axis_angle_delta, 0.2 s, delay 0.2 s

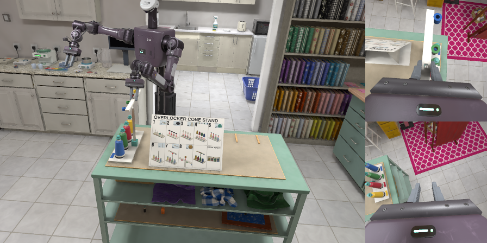R 606 -295 1273, 56 14 -82, 26 -97 1, 30. L 579 277 1161, 46 26 -85, 50 -87 0, 22. Base. Camera 1689 1354 1808, -75 -48 -46, -56 83 4

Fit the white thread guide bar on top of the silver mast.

right position: 0.0 -0.3 -0.1; rotation: 1.00 -0.02 0.03 0.2
left position: 0.0 -0.3 0.1; rotation: 0.99 -0.03 0.12 0.2; gripper: 1.0
base: 0.0 -0.1 0.0
